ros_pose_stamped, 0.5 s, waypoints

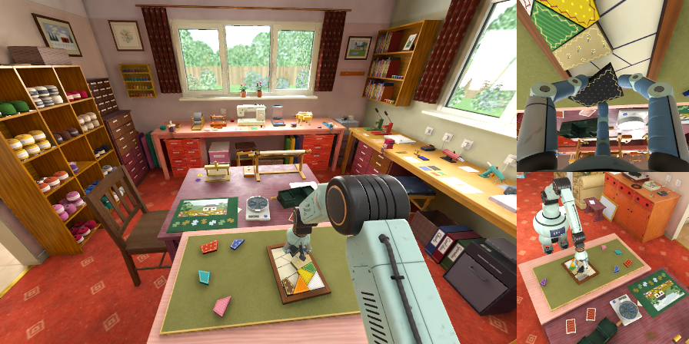R 605 -16 86, 27 -1 -96, 55 82 14, 49, tips 0 -32 146, 28 17 146, -28 16 146. Base. Head -6 30. Camera 58 201 794, 86 -9 -50, -10 -99 0
pose: {position: {x: 0.6048, y: -0.0157, z: 0.0862}, orientation: {x: 0.296, y: 0.946, z: 0.035, w: 0.130}}
gripper: {position: 0.0487}
thumb: {thumb_x: 0.0000, thumb_y: -0.0321, thumb_z: 0.1463}
index: {index_x: 0.0280, index_y: 0.0166, index_z: 0.1460}
middle: {middle_x: -0.0279, middle_y: 0.0165, middle_z: 0.1463}
base: {forward: 0.0000, left: 0.0000, turn_left: 0.000}
head: {pan: -0.102, tilt: 0.521}

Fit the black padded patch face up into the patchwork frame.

pose: {position: {x: 0.6289, y: 0.0463, z: 0.0716}, orientation: {x: 0.397, y: 0.918, z: 0.006, w: 0.011}}
gripper: {position: 0.0340}
thumb: {thumb_x: 0.0000, thumb_y: -0.0286, thumb_z: 0.1453}
index: {index_x: 0.0247, index_y: 0.0146, index_z: 0.1450}
middle: {middle_x: -0.0236, middle_y: 0.0139, middle_z: 0.1447}
